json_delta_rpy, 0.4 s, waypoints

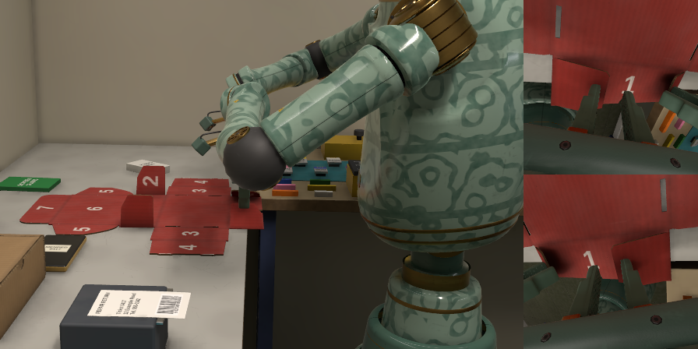R 385 -152 845, -5 38 -93, 12 -92 -38, 26. L 373 -48 849, 4 -38 -93, 11 -92 38, 26. Base. Camera 205 1373 1260, 9 -96 -25, -99 -10 2

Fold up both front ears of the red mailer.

{"right": {"position": {"x": -0.3, "y": 7.1, "z": -21.0}, "rotation": {"roll": -0.6, "pitch": -0.2, "yaw": 0.1}}, "left": {"position": {"x": 0.6, "y": -6.9, "z": -21.5}, "rotation": {"roll": 0.5, "pitch": -0.2, "yaw": 0.1}}, "base": {"forward": 0.0, "left": -0.1, "turn_left": 0.0}}
